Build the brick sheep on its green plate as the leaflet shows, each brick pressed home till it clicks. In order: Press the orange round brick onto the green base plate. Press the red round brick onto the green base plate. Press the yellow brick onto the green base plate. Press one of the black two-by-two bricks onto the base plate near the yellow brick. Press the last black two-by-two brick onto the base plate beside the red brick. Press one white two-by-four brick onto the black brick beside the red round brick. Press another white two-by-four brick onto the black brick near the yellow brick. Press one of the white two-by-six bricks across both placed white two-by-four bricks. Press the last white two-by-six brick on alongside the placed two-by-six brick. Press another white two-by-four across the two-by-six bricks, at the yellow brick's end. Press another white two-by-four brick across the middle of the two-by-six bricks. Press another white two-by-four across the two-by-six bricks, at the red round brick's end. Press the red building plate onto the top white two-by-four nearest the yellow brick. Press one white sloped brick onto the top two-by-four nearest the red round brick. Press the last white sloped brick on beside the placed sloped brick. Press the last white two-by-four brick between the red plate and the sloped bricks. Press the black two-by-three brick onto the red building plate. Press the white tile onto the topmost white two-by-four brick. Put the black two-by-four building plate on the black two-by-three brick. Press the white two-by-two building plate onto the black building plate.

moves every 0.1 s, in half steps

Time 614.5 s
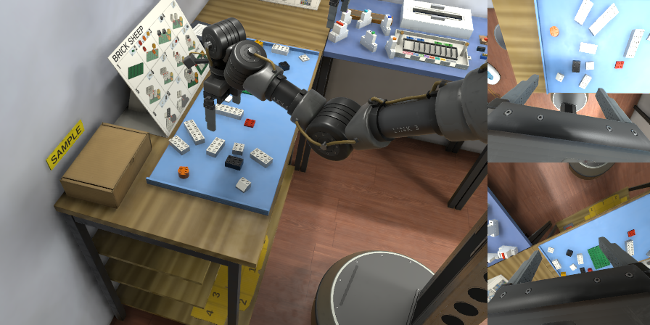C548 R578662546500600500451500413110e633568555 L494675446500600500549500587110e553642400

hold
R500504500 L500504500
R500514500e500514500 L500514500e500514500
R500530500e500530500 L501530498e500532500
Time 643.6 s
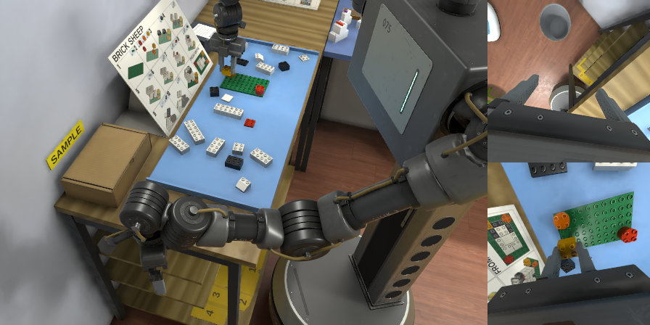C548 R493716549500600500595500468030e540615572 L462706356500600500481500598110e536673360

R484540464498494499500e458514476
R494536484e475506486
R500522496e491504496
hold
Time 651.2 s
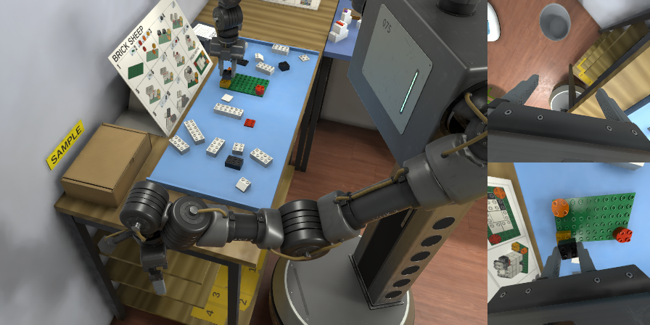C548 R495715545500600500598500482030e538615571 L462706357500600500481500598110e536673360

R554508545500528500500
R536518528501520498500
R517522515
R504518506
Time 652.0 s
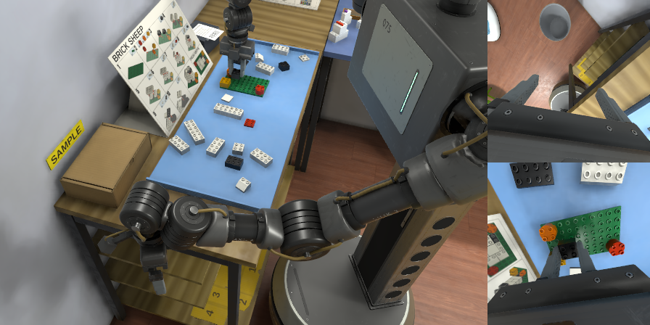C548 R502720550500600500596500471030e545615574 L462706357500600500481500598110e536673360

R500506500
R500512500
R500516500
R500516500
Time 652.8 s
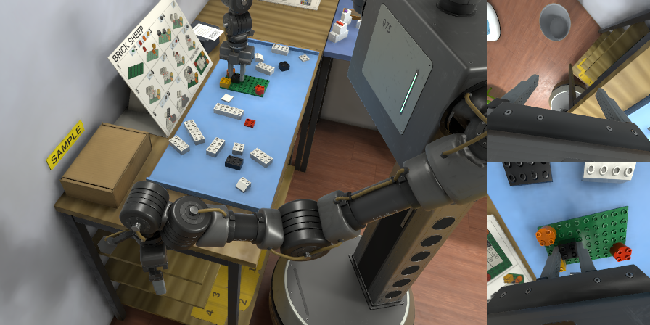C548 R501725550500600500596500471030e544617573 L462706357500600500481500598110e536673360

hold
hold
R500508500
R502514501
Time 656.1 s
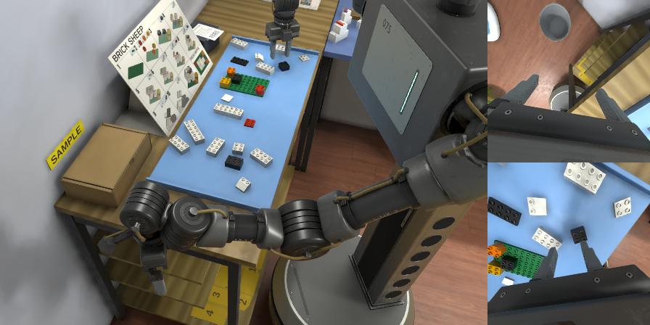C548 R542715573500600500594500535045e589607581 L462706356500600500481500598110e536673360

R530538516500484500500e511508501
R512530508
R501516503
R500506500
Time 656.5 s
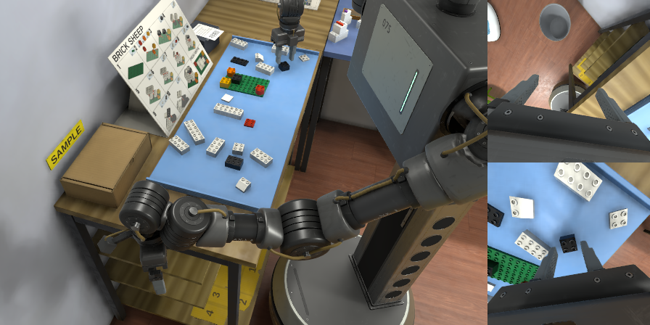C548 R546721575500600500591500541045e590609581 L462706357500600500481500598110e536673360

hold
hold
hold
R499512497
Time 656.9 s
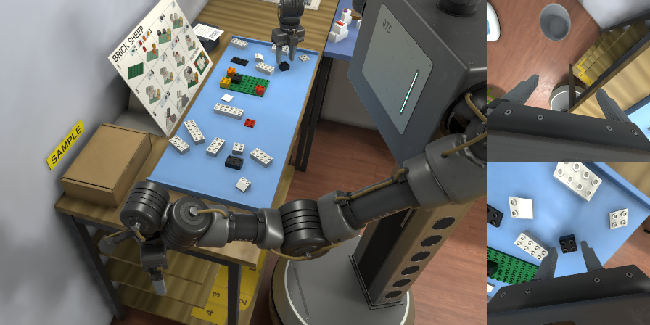C548 R546721575500600500591500541045e590609581 L462706357500600500481500598110e536673360

R501526498
R501530498
R501524498
R501514498
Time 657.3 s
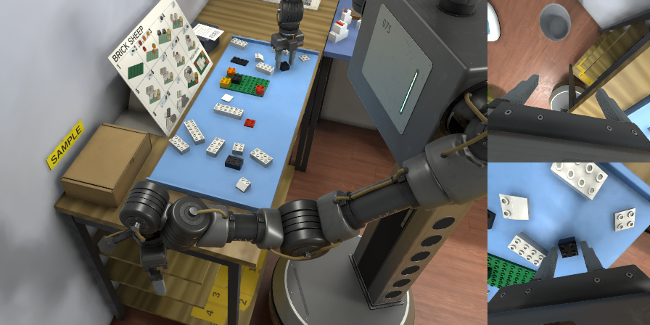C548 R546726575500600500591500541045e586610581 L462706357500600500481500598110e536673360

R501508498
R500502500
hold
hold
R500500500500500500460
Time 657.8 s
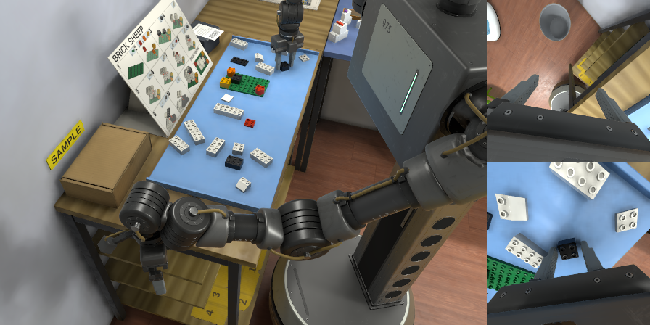C548 R546727575500600500591500541045e585610582 L462706357500600500481500598110e536673360

R501500498500500500460
R501500498500500500460
R501498498500500500460
R500498500
hold
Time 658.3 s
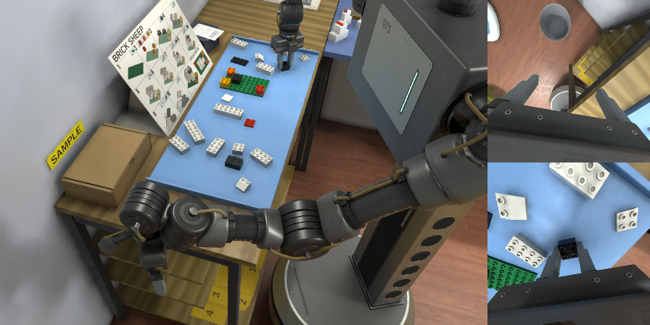C548 R546727575500600500591500541030e585610582 L462706357500600500481500598110e536673360

R500498500
R498488499
R497474496500502500500
R485462484500514500500
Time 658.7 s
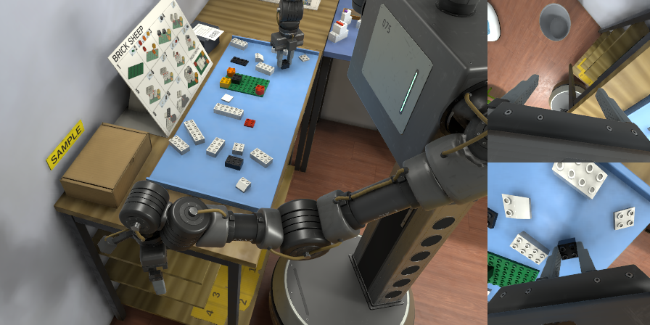C548 R545724574500600500592500540030e587609581 L462706357500600500481500598110e536673360

R472458471500524500500
R454468456500532500500
R447484449501536498500
R445494443501538498500
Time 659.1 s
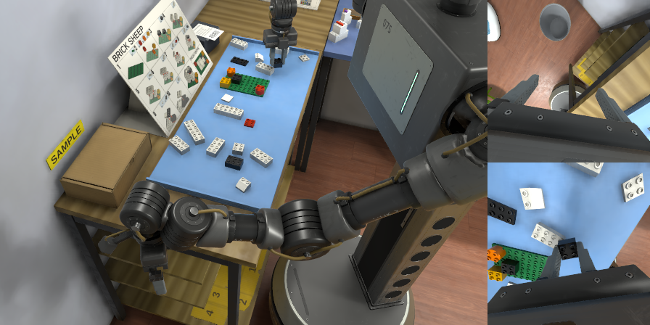C548 R537719566500600500598500519030e583609582 L462706356500600500481500598110e536673360

R443494442500538500500
R445494443500538500500
R444494445500540500500
R444494445500540500500
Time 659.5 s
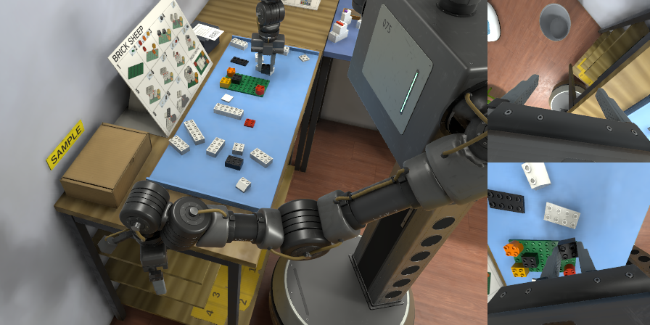C548 R526718555500600500600500492030e569612581 L462706357500600500481500598110e536673360

R444498445500538500500
R454512452500532500500
R464526463500526500500
R481532480499516502500
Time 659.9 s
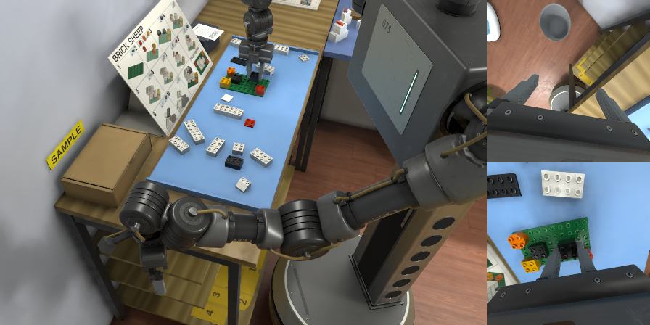C548 R517721546500600500596500472030e555614578 L462706356500600500481500598110e536673360

R494526493
R502514501
R502504501500500500500
hold
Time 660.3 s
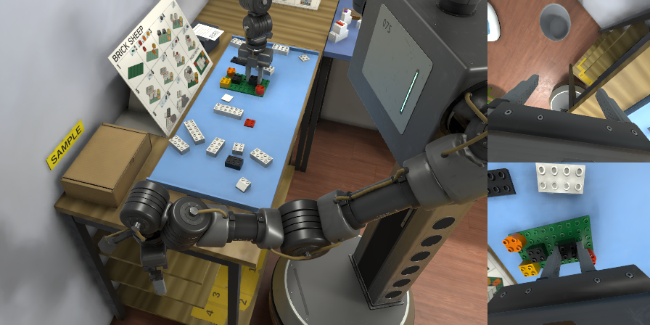C548 R517723546500600500595500470030e553615577 L462706357500600500481500598110e536673360

hold
R500502500
R503506499
R503510499
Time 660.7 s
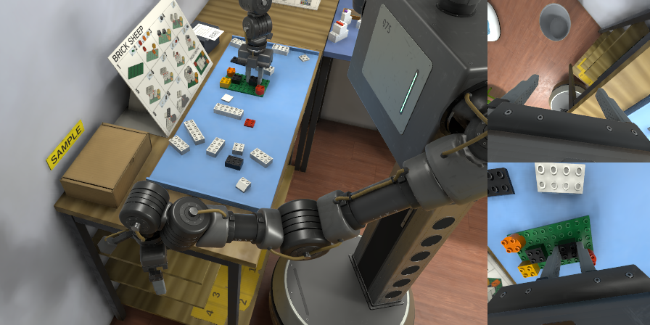C548 R517724546500600500596500470030e553615577 L462706357500600500481500598110e536673360

R500508500
R500504500
hold
hold
R497502501
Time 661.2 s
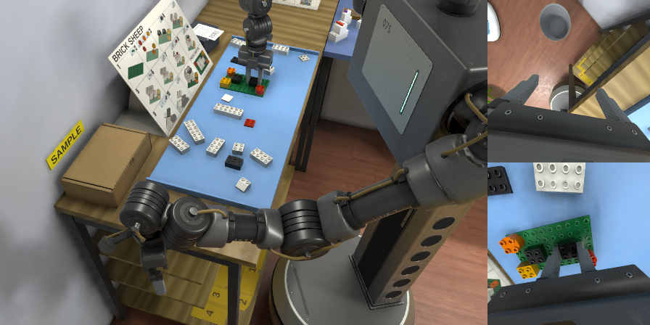C548 R517725546500600500596500470030e552615577 L462706356500600500481500598110e536673360

R494500499
R494500499
R496502498
R500506500
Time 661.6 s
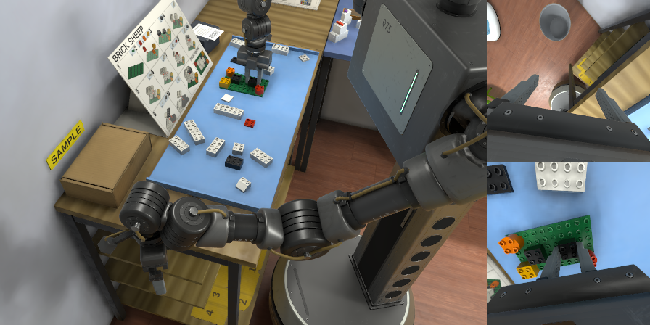C548 R516725546500600500596500470030e551616576 L462706356500600500481500598110e536673360

R504514500
R504522500
R504526500
R504528500
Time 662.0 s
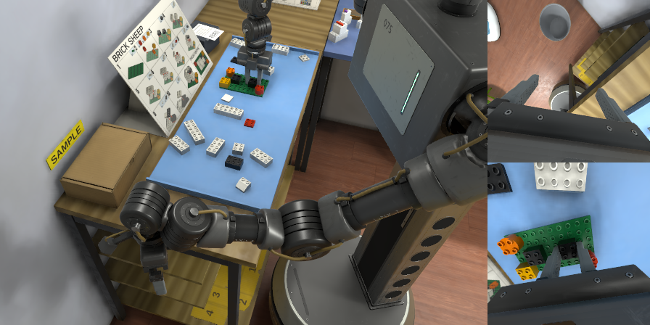C548 R516726546499600500596500470030e551616576 L462706356500600500481500598110e536673360

hold
hold
R504518500
R504508500
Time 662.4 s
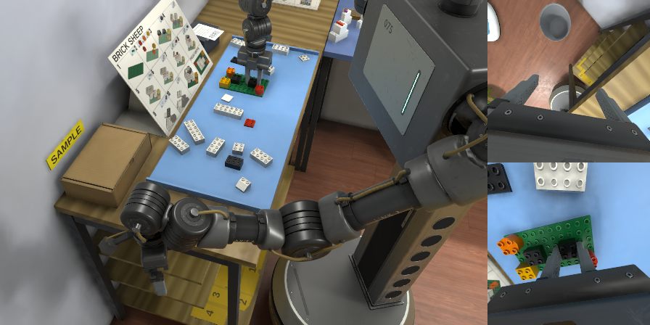C548 R516726546499600500595500470030e551616576 L462707356500600500481500598110e536673360

R504502500
R504500500501500498512
R503498499
hold
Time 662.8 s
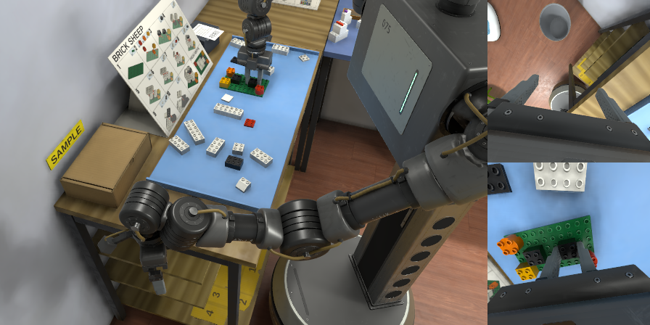C548 R517726546500600500595500470039e552616576 L462706356500600500481500598110e536673360

hold
R500498500
R500488500
R501472498
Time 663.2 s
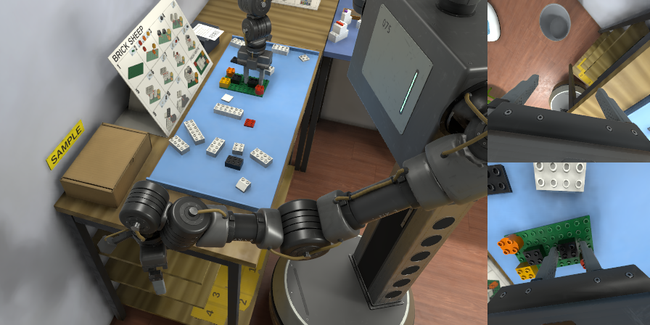C548 R517725546500600500595500470042e552616576 L462706357500600500481500598110e536673360

R503450488500496500500
R502440472500490500500
R504452444500480500500
R503474418500470500500e450498485
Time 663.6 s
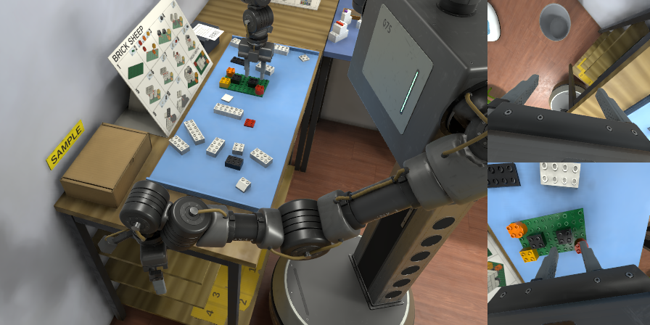C548 R517715541500600500597500477042e554614577 L462706357500600500481500598110e536673360

R505490401500464500500
R504496398500462500503
R507500395500460500500
R505500394500460500500
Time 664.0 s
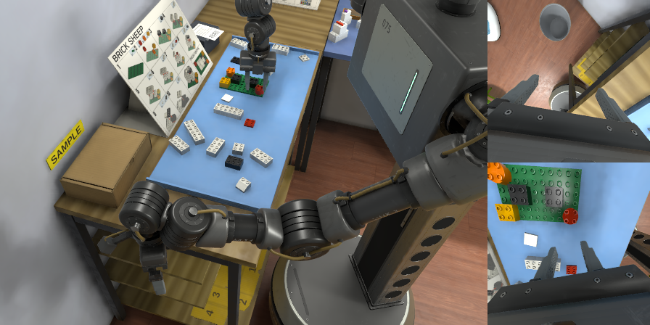C548 R518714521500600500600500502045e538615570 L462706356500600500481500598110e536673360

R505498394500460500500e392512429
R504498396500462500500e392512419
R504498396500462500500e394512406
R507500395499460497500
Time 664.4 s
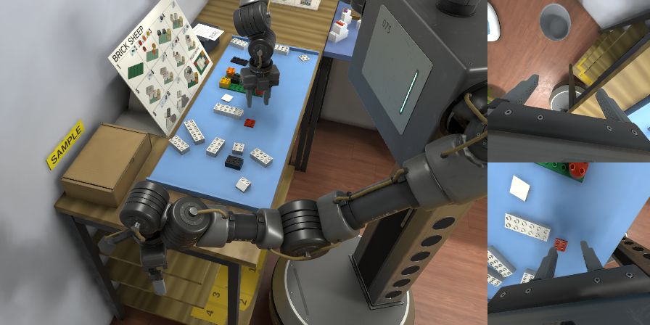C548 R519713500499600500596500528045e516618555 L462706357500600500481500598110e536673360

R507500395498460499500
R507500395500460500500
R506498397500462500500
R507498395500462500500e432504367
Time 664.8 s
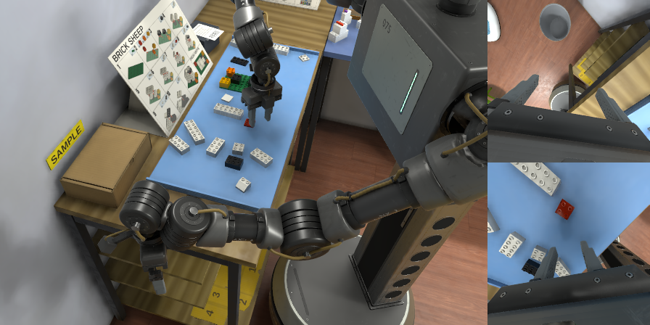C548 R520713482500600500586500550045e499621531 L462706357500600500481500598110e536673360

R507500395500462500500e439488361
R506506401500464500500e453486365
R503522422500472500500
R503538446500482500500
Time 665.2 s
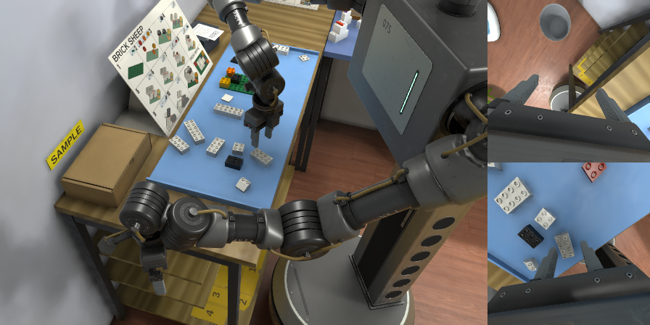C548 R521715461500600500570500572045e490620506 L462706356500600500481500598110e536673360

R501540474
R500530491498496499500
R500516500
hold
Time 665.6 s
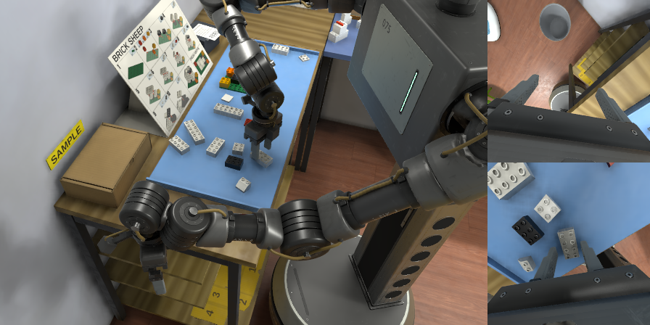C548 R521721457501600500567500575045e490626503 L462706357500600500481500598110e536673360

hold
hold
R502512501
R502526501
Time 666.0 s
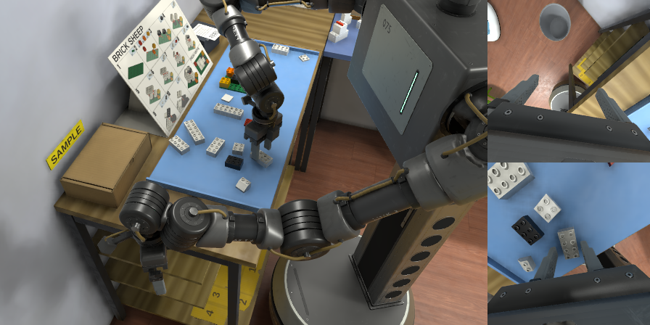C548 R521721457500600500567500575045e490627503 L462706356500600500481500598110e536673360

R502530501
R500524500
R500516500
hold
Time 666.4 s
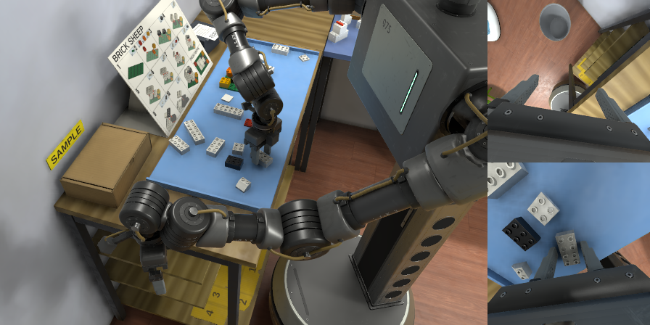C548 R521727457501600500567500575045e491631504 L462706356500600500481500598110e536673360

hold
hold
R501500498500500500460
R501500498500500500460
R500500500500500500460
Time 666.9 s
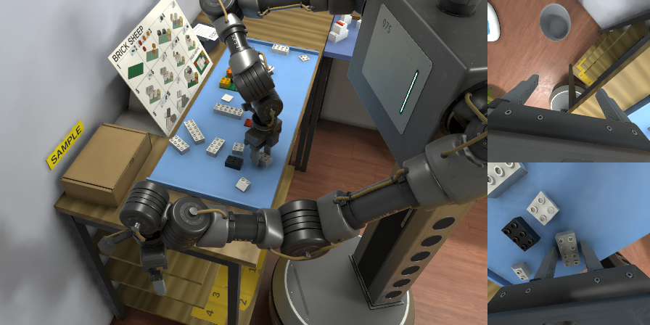C548 R521727457500600500567500575045e491631503 L462706356500600500481500598110e536673360

hold
R500500500500500500469
hold
R500492500
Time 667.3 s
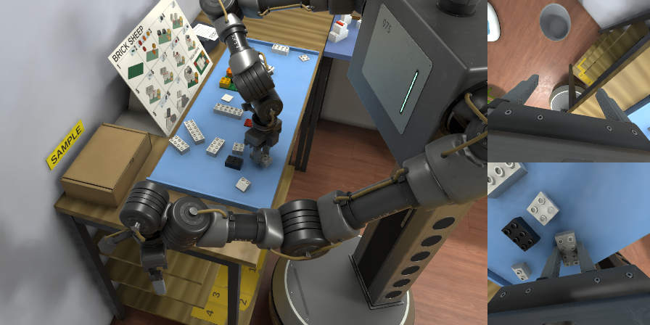C548 R521727457500600500567500575030e491631504 L462706356500600500481500598110e536673360

R501478503
R499462515500506500500
R498450541500514500500
R496454569500524500500
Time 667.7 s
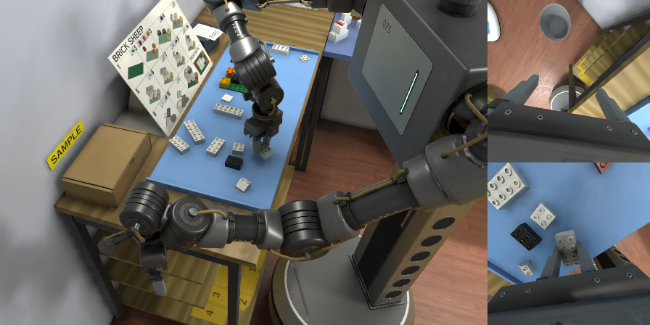C548 R521719462500600500571500570030e491626507 L462707356500600500481500598110e536673360

R495470595500534500500e527462608
R494484608500540500500
R494490612500542500500
R494490612500542500500
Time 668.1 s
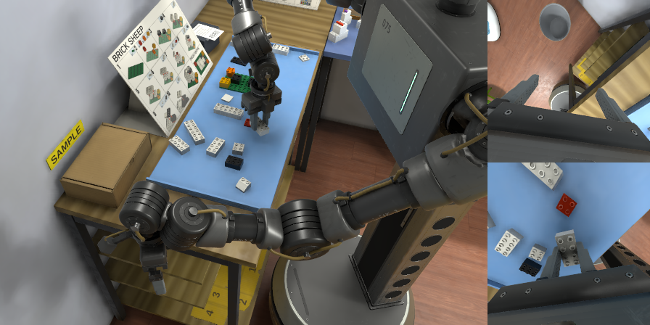C548 R520716483500600499587500549030e499620531 L462706357500600500481500598110e536673360

R495490610502542501500
R495490610502542501500
R493490609500542500500
R492490611500542500500
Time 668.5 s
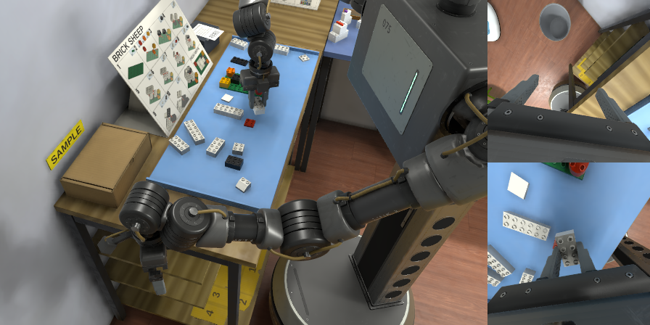C548 R519714505500600499598500522030e518616556 L462706356500600500481500598110e536673360

R493490609500542500500
R495492610502542501500
R493490609502542501500
R493490609500542500500
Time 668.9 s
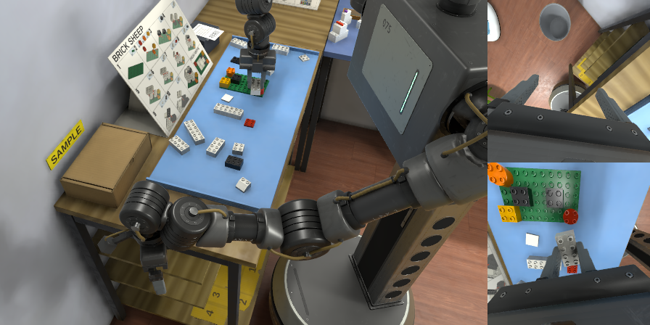C548 R517712527500600500600500493030e540614572 L462706357500600500481500598110e536673360

R493490609500540500500
R494504597500534500500
R496524575502524501500
R498536547503516499500
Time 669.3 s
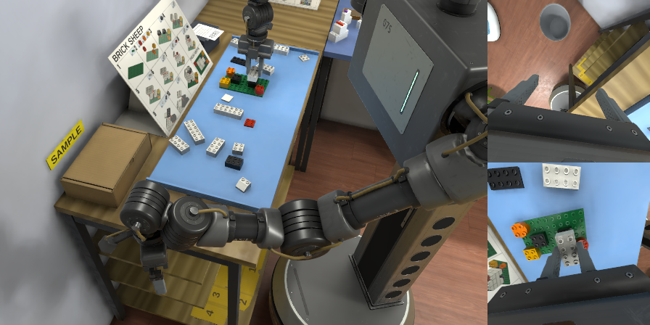C548 R517714544500600500596500472030e556613578 L462706357500600500481500598110e536673360

R498534523
R499524506
R500512500
hold
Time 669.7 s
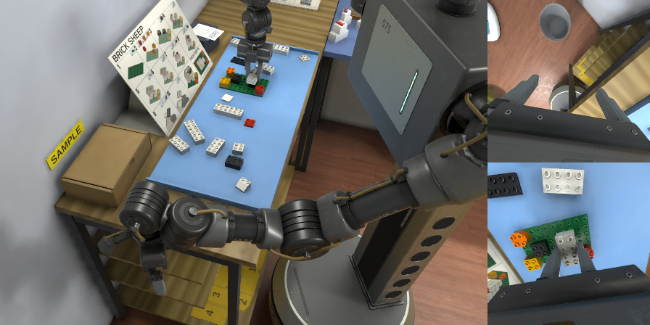C548 R516719546500600500596500470030e555614577 L462706357500600500481500598110e536673360

hold
hold
R501502498
R501506498
R503508499
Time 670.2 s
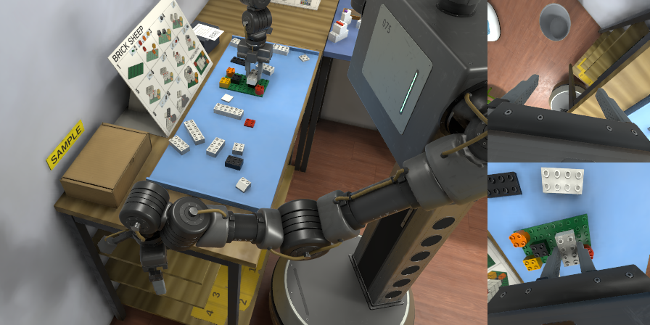C548 R516719546500600500596500470030e554614577 L462706357500600500481500598110e536673360

R502508501
R500506500
hold
hold
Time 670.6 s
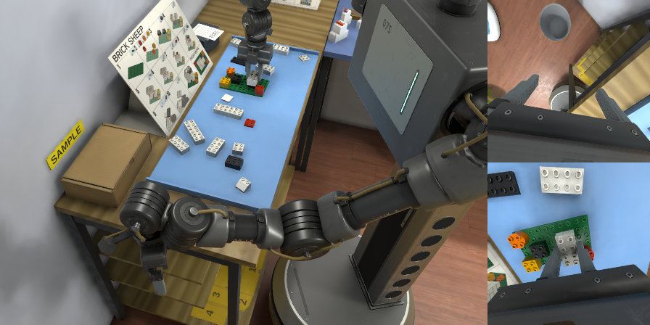C548 R516720546500600500596500470030e554614577 L462706356500600500481500598110e536673360

R497502501
R496502503
R495502502
R495504502
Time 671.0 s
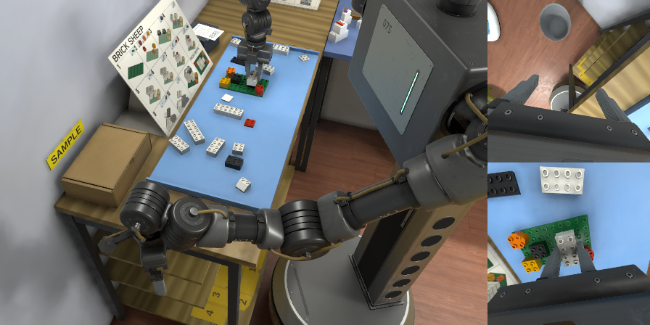C548 R516720546501600500596499470030e554614577 L462706356500600500481500598110e536673360

R497508501
R500516500499500502500
R500524500
R500528500
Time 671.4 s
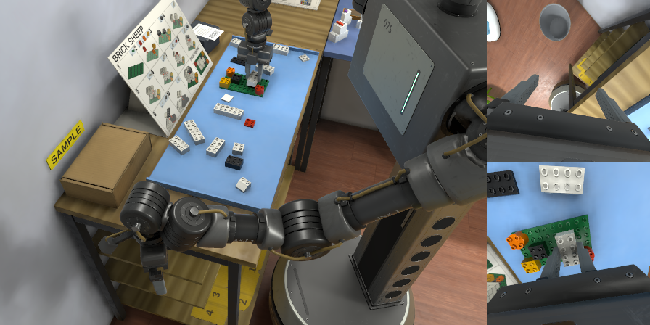C548 R516721546500600500596500470030e554614577 L462706356500600500481500598110e536673360

R500532500
hold
hold
hold
hold
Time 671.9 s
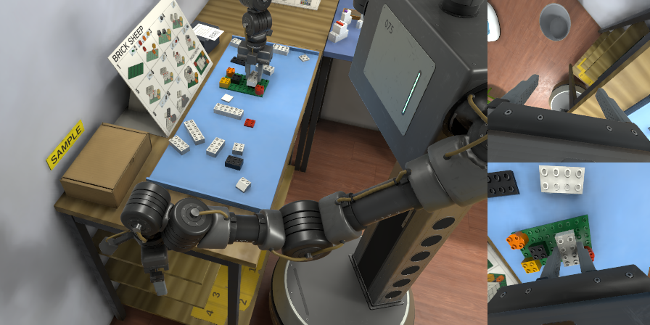C548 R516721546500600500596500470030e553614577 L463706356500600500481500598110e536673360

R500520500
R500508500
R500502500
R500500500500500500512
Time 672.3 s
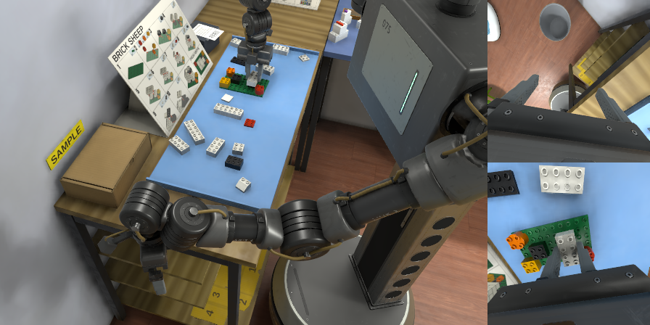C548 R516721546500600500596500470030e554614577 L462706357500600500481500598110e536673360

R500498500
hold
hold
R500498500
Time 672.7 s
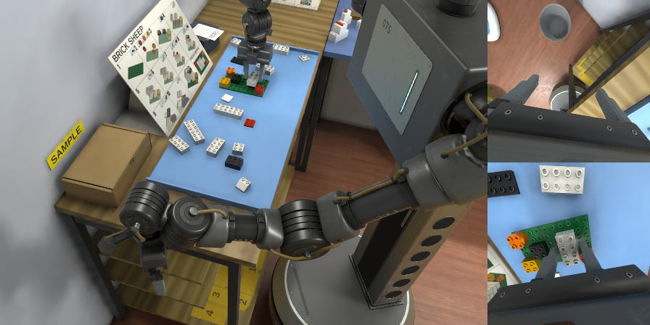C548 R516721546500600500596500470042e554614577 L462706356500600500481500598110e536673360

R500488500
R502476501
R505462509500504500500
R510458520500508500500
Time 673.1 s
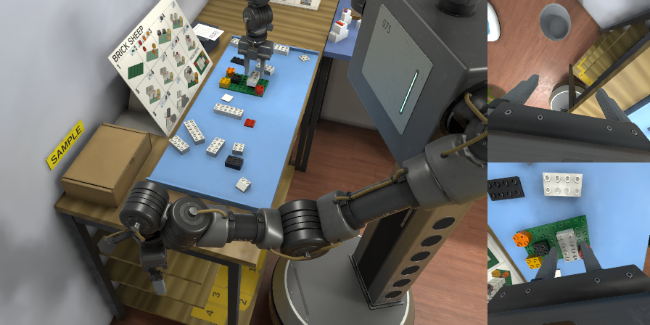C548 R517715547500600500595500469042e557613578 L462706356500600500481500598110e536673360

R523474546500516500500
R534498569500520500500
R539512587500524500500e570500511
R540516589500526500535e565502508
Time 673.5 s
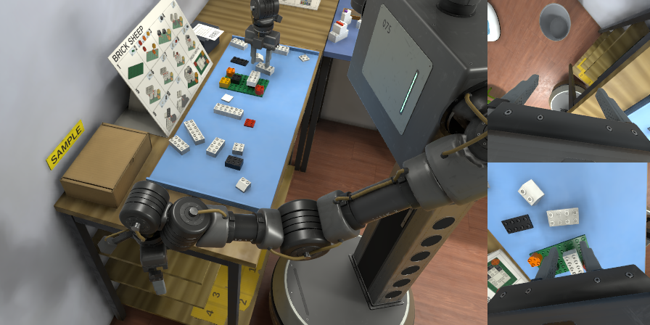C548 R523714561500600500590500456042e569612581 L462706357500600500481500598110e536673360

R534524573500524500500e547504504
R525532551500518500500
R513532528
R506524511502504501500
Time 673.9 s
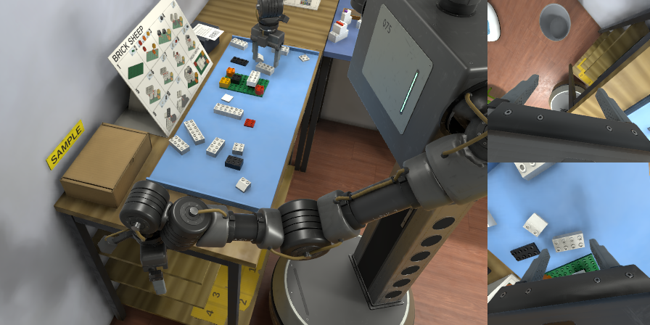C548 R528720570500600499585500447077e575613581 L462706357500600500481500598110e536673360

R501514503
hold
hold
hold
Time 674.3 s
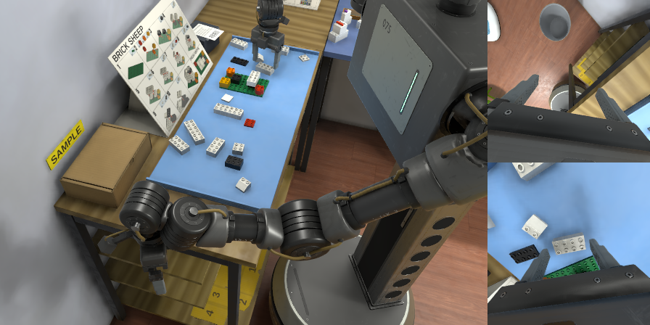C548 R528721570500600500584500446077e574613581 L462706357500600500481500598110e536673360

R499512497
R498524499
R500530500
R500524500
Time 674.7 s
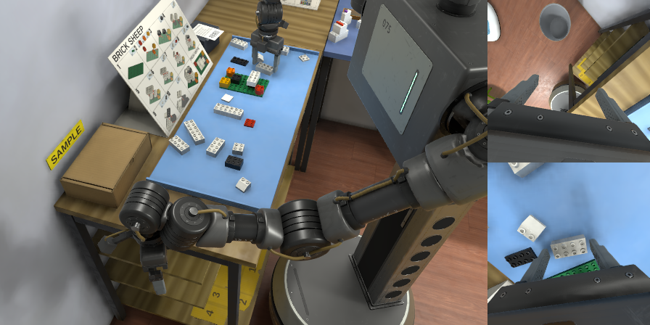C548 R527725570500600500584500446077e571613581 L462706356500600500481500598110e536673360

R500516500
hold
R501502498
hold
R500500500500500500460
